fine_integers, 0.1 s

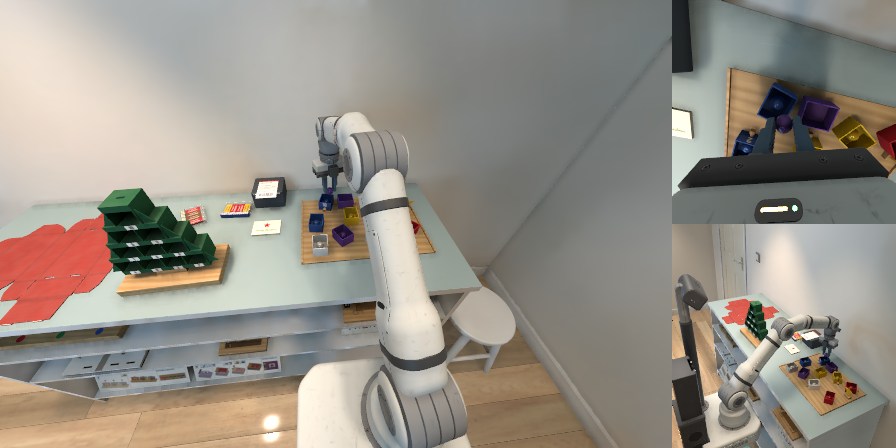R 708 99 92, 0 0 -100, 33 -95 -1, 24. Base. Camera 6 142 584, 72 -7 -69, -9 -100 0
70842,9914,9181,-30938,-5172,35,2443,0,0,0

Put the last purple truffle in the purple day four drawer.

71124,5270,8049,-31341,-1226,29,2133,4,-2,2
